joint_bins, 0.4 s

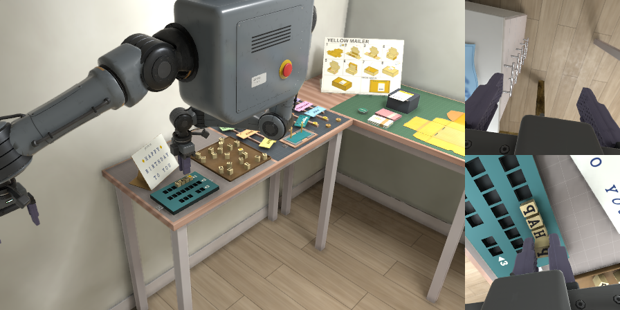R joints 2 1 -18 87 -51 -88 -10, 378 -89 71, 0 0 -100, 98 -19 0, 18. L joints 1 75 -21 96 -72 -17 96, 338 526 185, 0 0 -100, 0 -100 0, 94. Torso joints 746. Base. Camera -710 743 977, 60 -60 -53, -71 -71 0

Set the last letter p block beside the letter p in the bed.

148 128 87 103 137 143 126 0 128 128 128 128 128 128 128 255 128 128 128 128
